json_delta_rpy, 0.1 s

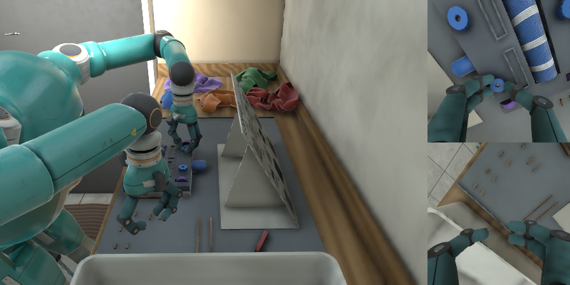R 378 -281 133, 0 0 -100, 69 73 0, 29, tips 0 -24 130, 12 22 130, -12 22 131. L 418 145 62, -1 -2 -100, -86 51 0, 15, tips 0 17 145, 12 -16 146, -12 -16 146. Base. Camera 490 -807 606, 2 87 -49, 100 -2 0

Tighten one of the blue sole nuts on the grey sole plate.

{"left": {"position": {"x": 0.5, "y": -0.1, "z": -0.4}, "rotation": {"roll": 0.0, "pitch": -0.1, "yaw": -11.5}, "grip": 0.00}}
